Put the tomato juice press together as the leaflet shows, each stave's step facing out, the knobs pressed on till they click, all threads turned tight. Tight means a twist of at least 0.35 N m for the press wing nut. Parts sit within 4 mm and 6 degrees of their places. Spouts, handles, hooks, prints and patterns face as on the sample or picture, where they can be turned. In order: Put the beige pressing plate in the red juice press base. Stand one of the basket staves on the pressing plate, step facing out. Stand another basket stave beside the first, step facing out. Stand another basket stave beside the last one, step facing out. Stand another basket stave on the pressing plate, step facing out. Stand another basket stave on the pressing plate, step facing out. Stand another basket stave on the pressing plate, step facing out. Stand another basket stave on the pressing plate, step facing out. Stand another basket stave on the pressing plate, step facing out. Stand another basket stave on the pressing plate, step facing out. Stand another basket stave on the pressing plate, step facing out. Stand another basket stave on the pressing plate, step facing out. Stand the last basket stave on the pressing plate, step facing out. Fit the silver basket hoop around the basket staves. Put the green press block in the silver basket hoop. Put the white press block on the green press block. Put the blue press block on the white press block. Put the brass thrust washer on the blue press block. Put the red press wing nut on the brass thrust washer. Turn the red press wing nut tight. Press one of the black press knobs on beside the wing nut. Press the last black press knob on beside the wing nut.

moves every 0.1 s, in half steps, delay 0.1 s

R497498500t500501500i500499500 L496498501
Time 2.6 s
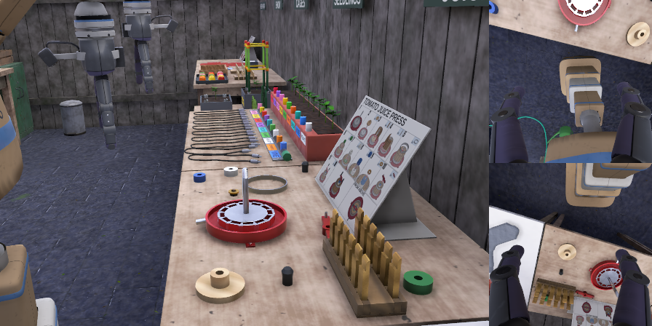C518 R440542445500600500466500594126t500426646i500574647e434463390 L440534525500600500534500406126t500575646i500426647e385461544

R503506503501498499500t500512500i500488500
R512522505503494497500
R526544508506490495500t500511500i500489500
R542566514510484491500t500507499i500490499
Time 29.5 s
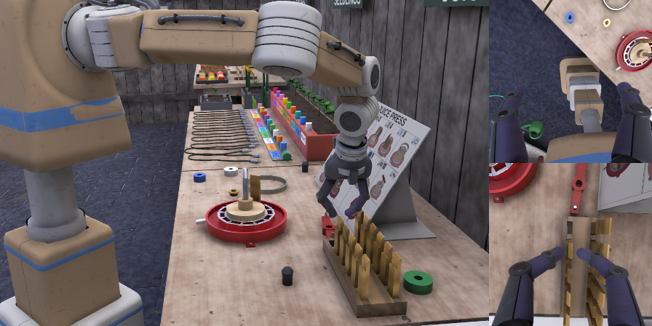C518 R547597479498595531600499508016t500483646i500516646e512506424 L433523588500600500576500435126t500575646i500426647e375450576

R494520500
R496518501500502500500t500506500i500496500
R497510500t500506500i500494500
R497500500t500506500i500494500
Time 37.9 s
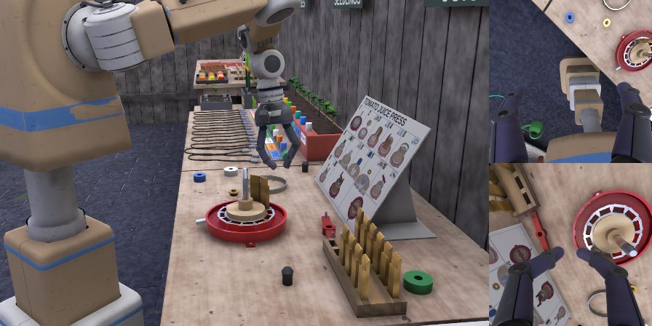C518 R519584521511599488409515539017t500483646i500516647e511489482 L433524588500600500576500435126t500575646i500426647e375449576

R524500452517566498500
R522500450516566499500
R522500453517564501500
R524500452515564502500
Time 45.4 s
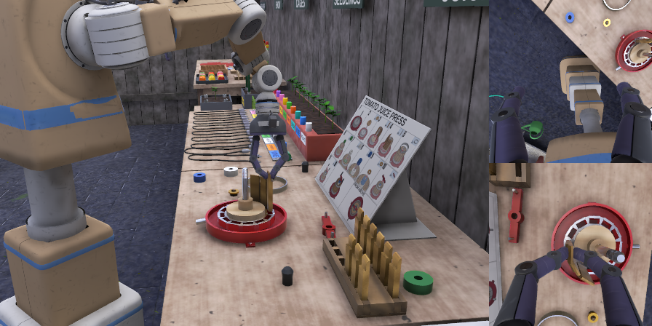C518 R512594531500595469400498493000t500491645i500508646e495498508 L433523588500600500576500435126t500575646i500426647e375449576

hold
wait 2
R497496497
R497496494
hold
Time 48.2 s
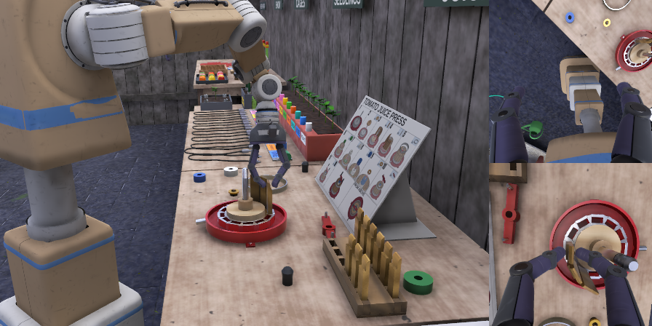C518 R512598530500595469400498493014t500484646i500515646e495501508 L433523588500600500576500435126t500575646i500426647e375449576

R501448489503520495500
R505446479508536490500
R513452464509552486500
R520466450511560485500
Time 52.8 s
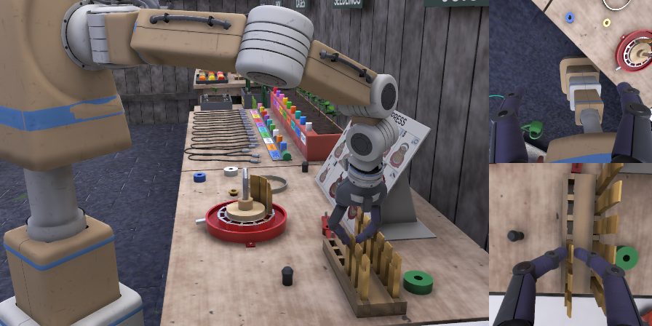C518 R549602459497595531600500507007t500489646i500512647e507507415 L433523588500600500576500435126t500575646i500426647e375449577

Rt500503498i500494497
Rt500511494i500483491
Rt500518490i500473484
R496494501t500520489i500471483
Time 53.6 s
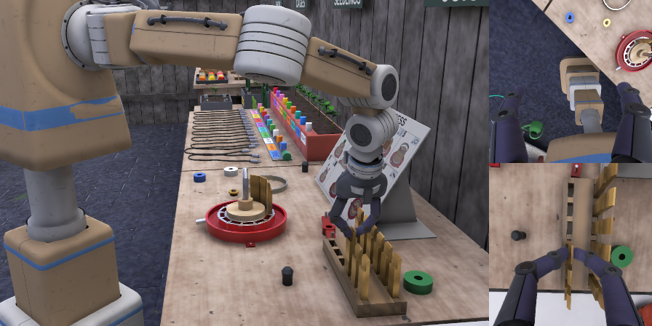C518 R549597459498595531600500509000t500491645i500508646e506507414 L433523588500600500576500435126t500575646i500426647e375449577

R491442532500456500500
R486456550500442500500
R481474563500434500500
R477488567500430500500
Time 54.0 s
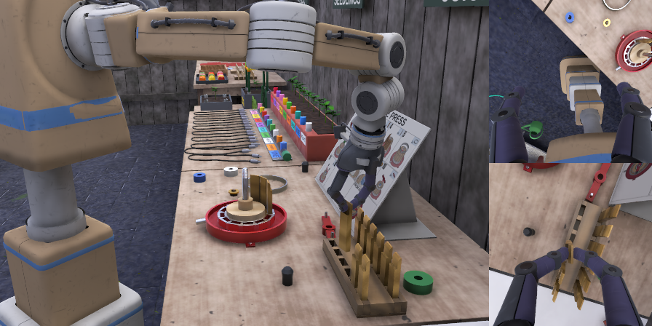C518 R547587467487595529590499543000t500491645i500508646e509505419 L433523588500600500576500435126t500575646i500426647e375449577

R474494567499432501500e533484594
R471494566500432500500e528482594
R470492565500432500500
R465494566500430500500
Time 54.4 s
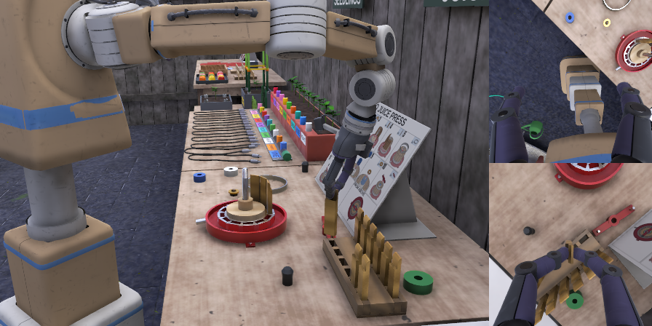C518 R542586481475595518557499582000t500491645i500508646e516501437 L433523588500600500576500435126t500575646i500426647e375449577

R463496563501432499500e507482588
R460494563501432499500e500478589
R460492557500434500500
R456492561500432500500
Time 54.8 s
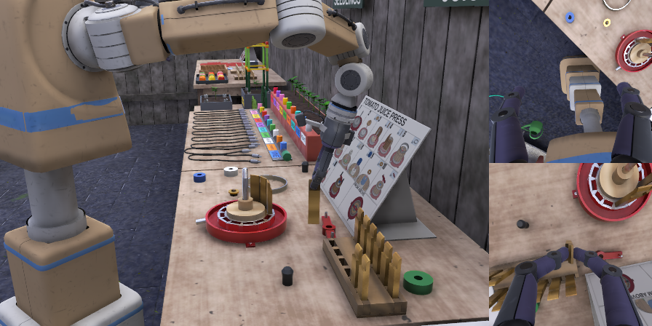C518 R534585495469595504509499600000t500491645i500508646e518497455 L433523588500600500576500435126t500575646i500426647e375450576

R452496560500430500500
R449496554500432500500
R448494552500432500500
R448496550501434499500
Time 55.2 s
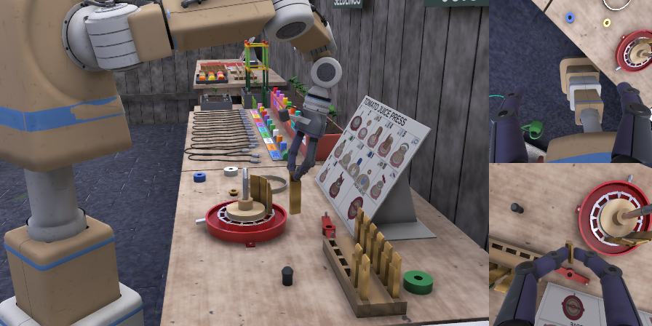C518 R525585508471595488458499591000t500491645i500508646e515495474 L433523588500600500576500435126t500575646i500426647e375449576

R448504547501436501500
R450514543501436501500
R457526536500440500500
R467532527500448500500
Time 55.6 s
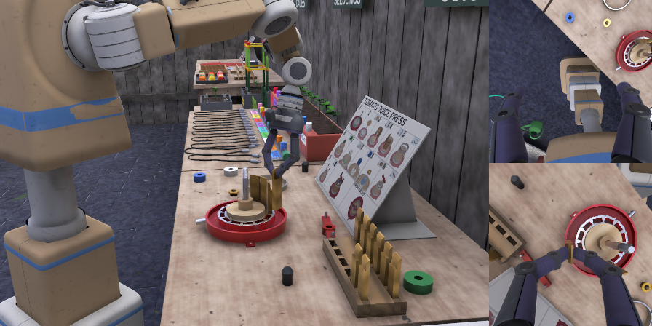C518 R515587518480595476420498559000t500491645i500508646e509494488 L433523588500600500576500435126t500575646i500426647e375449576

R477526526500470500500
R482520527
R488508516501500499500
hold
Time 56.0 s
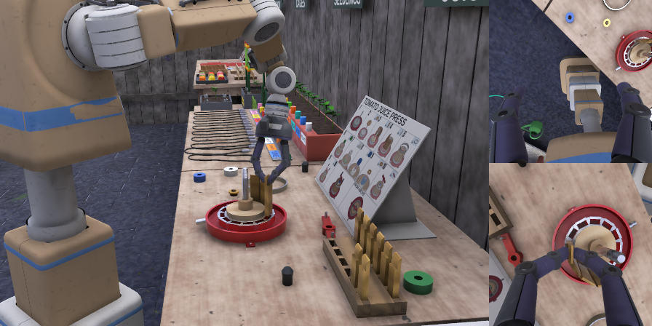C518 R511593523485595472410498543000t500491645i500508646e504498498 L433523588500600500576500435126t500575646i500426647e376449576

hold
hold
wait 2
R497498497
hold
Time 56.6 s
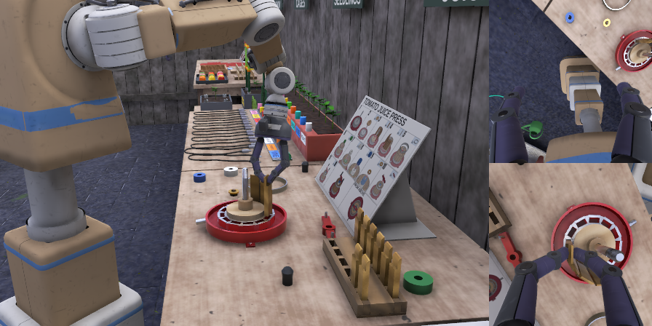C518 R511593524485595473410498544000t500491645i500508646e504498498 L433523588500600500576500435126t500575646i500426647e375449576

hold
R497496497
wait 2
R496498498500498500500
R495500497
R495504497499498499500
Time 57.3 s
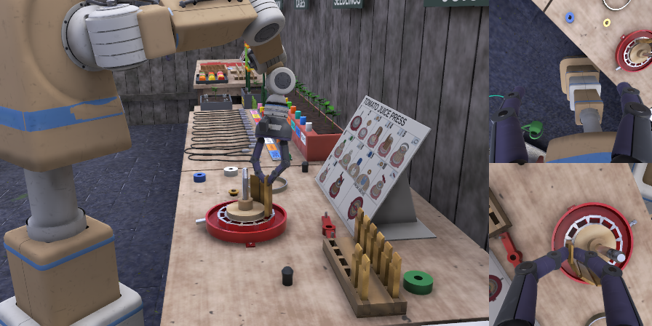C518 R511594523485595473410498543000t500491645i500508646e504498498 L433523588500600500576500435126t500575646i500426647e375449576

R496506498
R496508498
R496508498
R496508498
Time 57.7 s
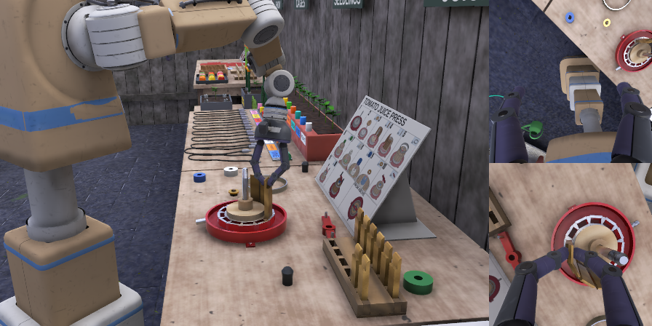C518 R511595523486595472409499542000t500491645i500508646e503499499 L433523588500600500576500435126t500575646i500426647e375449576

R496508498
R496508498
R497508497t500514493i500479489
R497506497t500504498i500494497
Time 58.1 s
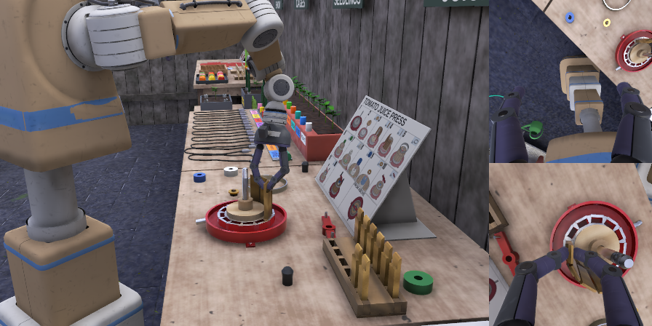C518 R510598523486595472409499542000t500491645i500508646e503501499 L433523588500600500576500435126t500575646i500426647e375449576

Rt500499500i500501500
Rt500497500i500503500
Rt500496500i500504500
hold
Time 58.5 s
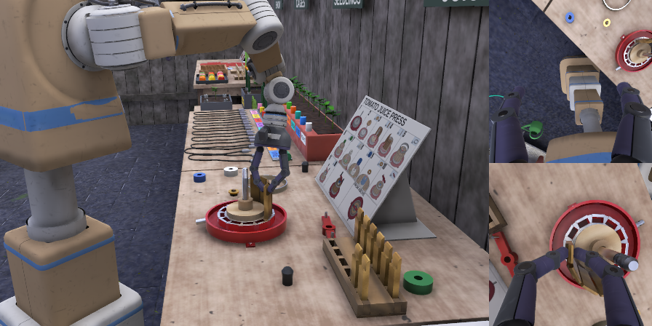C518 R510599523486595472409499542005t500489645i500511646e503502499 L433523588500600500576500435126t500575646i500426647e375449576

hold
R496482498t500498500i500502500
R499464499500502500500t500497500i500503500
R505448493502514496500t500497501
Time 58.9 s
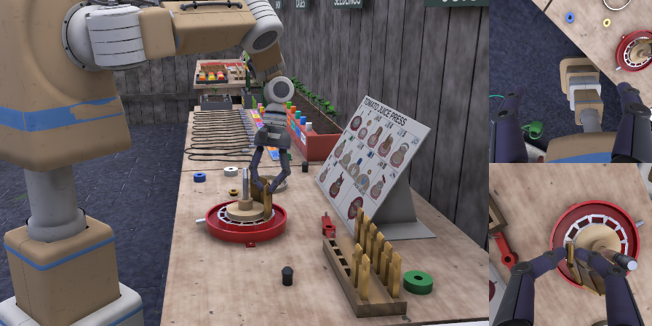C518 R510598523486595472409499542011t500486645i500514646e503501499 L433523588500600500576500435126t500575646i500426647e375449576

R511442488503526492500
R524450479503538489500
R538464471503546489500
R552480462505554488500
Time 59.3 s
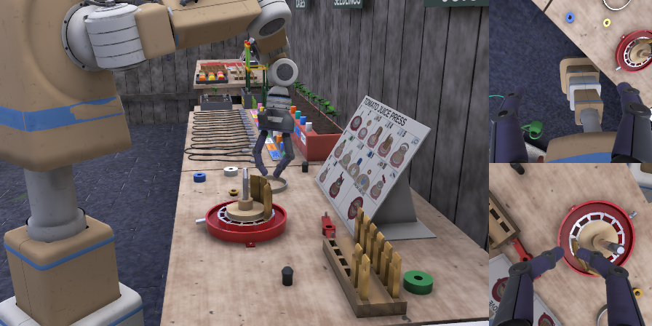C518 R514587521487596477418503558016t500483646i500516646e507494492 L433523588500600500576500435126t500575646i500426647e375449576

R558492453505558485500
R558496448505560488500e528502435
R555498445506562489500e523502433
R553498442506564489500
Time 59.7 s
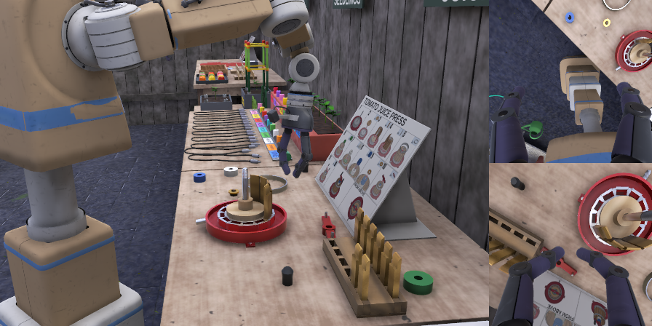C518 R526585512488598486450506586016t500483646i500516646e514493477 L434523588500600500576500435126t500575646i500426647e375449576

R547498439508562490500
R546498434507564493500
R542498433509562495500
R535498431507562496500
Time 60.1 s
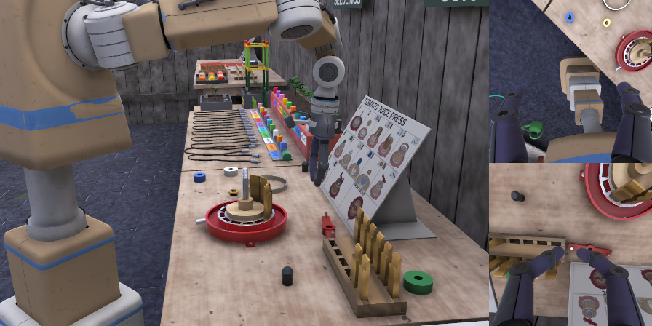C518 R538586499490599497497503600016t500483646i500516646e518495459 L433523588500600500576500435126t500575646i500426647e375449577

R531498429509562498500
R528498426510562499500
R523498420510564502500
R517498423508562503500
